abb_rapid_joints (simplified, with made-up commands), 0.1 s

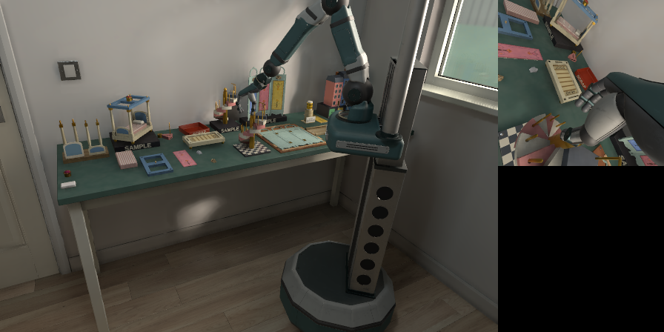R joints 14 17 127 -1 0, 534 -101 995, -1 0 -100, 97 -24 -1, 45, tips 18 14 125, 21 73 125, 4 74 125. Torso joints 672. Base. Camera 139 1390 1479, 22 -87 -45, -97 -26 3
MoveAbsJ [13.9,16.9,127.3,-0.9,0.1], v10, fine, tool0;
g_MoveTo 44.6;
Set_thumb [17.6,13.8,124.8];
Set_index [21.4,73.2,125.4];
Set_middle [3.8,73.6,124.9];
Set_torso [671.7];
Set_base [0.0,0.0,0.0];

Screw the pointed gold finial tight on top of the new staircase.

MoveAbsJ [12.0,16.3,128.1,-1.2,0.0], v80, fine, tool0;
g_MoveTo 33.5;
Set_thumb [14.7,25.8,123.8];
Set_middle [3.9,74.5,124.9];
Set_base [0.1,0.0,0.0];
